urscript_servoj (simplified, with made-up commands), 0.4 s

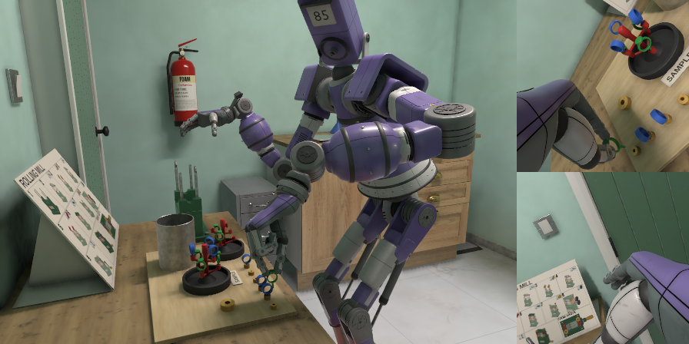R joints 47 5 25 130 40 -87 41, 528 -214 1079, 47 74 -49, 88 -45 16, 96, tips 15 -12 123, 21 106 124, 4 106 125, -13 107 122. L joints 53 78 -40 103 39 -55 26, 503 483 888, 1 41 -91, -100 3 0, 2, tips 15 -33 124, 16 -57 126, 6 -44 68, -10 -41 60. Torso joints 426. Base. Camera 708 1115 1224, -28 -94 -22, -96 29 -3
right: servoj([0.8156, 0.0950, 0.4283, 2.2670, 0.7033, -1.5265, 0.7209])
right: rq_move(0)
right: set_thumb([0.015, -0.012, 0.123])
right: set_index([0.021, 0.106, 0.124])
right: set_middle([0.004, 0.106, 0.125])
right: set_ring([-0.013, 0.107, 0.122])
left: servoj([0.9307, 1.3681, -0.6997, 1.8018, 0.6755, -0.9544, 0.4592])
left: rq_move(249)
left: set_thumb([0.015, -0.033, 0.124])
left: set_index([0.016, -0.057, 0.126])
left: set_middle([0.006, -0.044, 0.068])
left: set_ring([-0.010, -0.041, 0.060])
set_torso([0.426])
set_base([0.000, 0.000, 0.0000])

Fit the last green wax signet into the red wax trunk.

left: servoj([0.9740, 1.4134, -0.6942, 1.9679, 0.9194, -0.8375, 0.0604])
left: rq_move(255)
left: set_thumb([0.015, -0.039, 0.123])
left: set_index([0.016, -0.051, 0.125])
left: set_middle([0.006, -0.044, 0.067])
set_base([0.000, 0.000, -0.0001])
